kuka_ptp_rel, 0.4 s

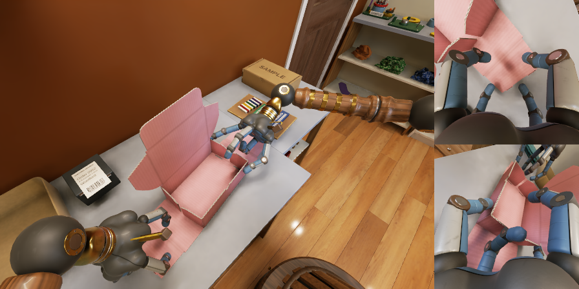R joints 69 41 -94 91 102 -67 10, 608 -96 67, 0 89 -45, 100 1 0, 164, tips 0 -53 180, 72 0 179, -3 131 169, 26 -1 113. L joints 67 63 -103 106 73 -72 46, 607 254 48, 3 -31 -95, -100 -10 0, 96, tips 0 58 179, 58 0 179, 0 -58 179, -58 0 179. Torso joints 404. Base. Camera 379 229 623, 44 -46 -77, -73 -68 -1

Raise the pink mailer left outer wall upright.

R: PTP_REL {A1 -0.05, A2 0.01, A3 0.03, A4 -0.05, A5 0.01, A6 0.00, A7 -0.01}
R: GRIP(149.4)
L: PTP_REL {A1 -0.22, A2 -1.04, A3 -0.72, A4 -1.22, A5 -0.94, A6 0.75, A7 -0.61}
L: GRIP(96.1)
